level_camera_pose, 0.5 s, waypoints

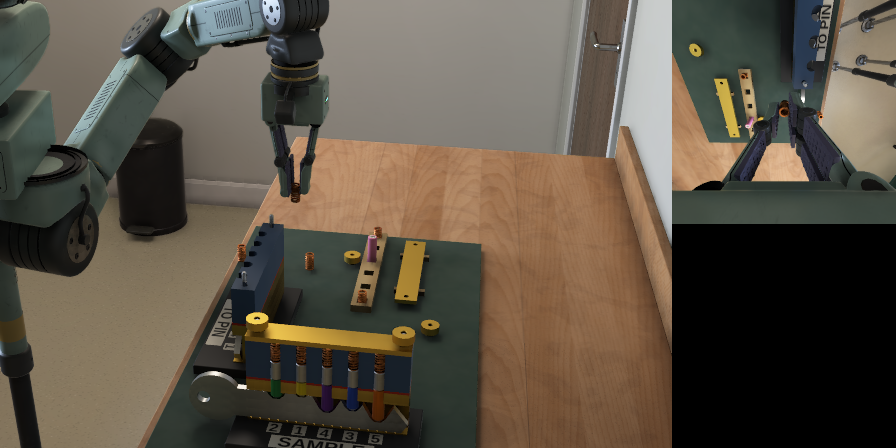R -47 544 1250, 1 100 1, -99 1 15, 11. Base. Camera 744, 1 44 90, 100 -2 0
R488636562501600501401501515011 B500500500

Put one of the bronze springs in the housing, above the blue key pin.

R476641553500600500401500515008
